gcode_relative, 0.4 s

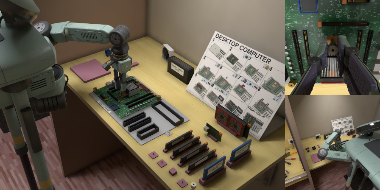R 563 36 926, 0 1 -100, 1 100 1, 16. Base. Camera -71 -976 1761, 48 65 -60, 80 -59 0

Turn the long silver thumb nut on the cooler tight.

G91 G1 X-0.4 Y0.0 Z-0.1 A0.1 B0.1 C-26.8 S30.8
